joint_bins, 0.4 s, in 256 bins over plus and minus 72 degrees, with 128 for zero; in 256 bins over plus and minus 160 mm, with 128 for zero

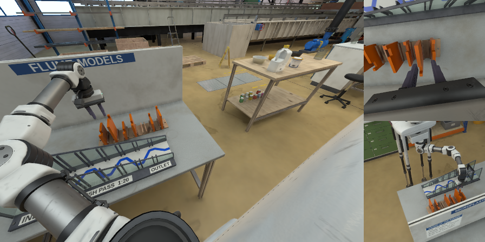R joints -41 101 83 64 83 99 155, 870 93 199, 3 -1 -100, -2 100 -2, 34. Torso joints 642. Base. Camera 243 -41 590, 65 -36 -67, -49 -87 0

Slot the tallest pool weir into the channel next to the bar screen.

135 125 131 122 130 127 136 79 128 128 128 128
